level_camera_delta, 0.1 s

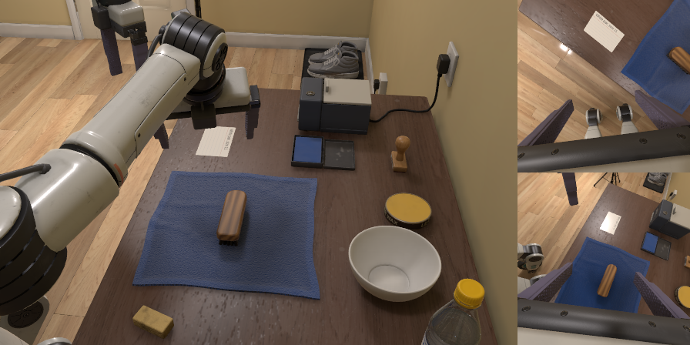R -88 454 684, -5 84 55, 99 -3 14, 128. L -266 478 921, 0 100 0, 62 0 -79, 128. Camera 688, 0 62 79, 100 1 0

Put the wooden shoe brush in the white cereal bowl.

R515499504496515502500 L500500500
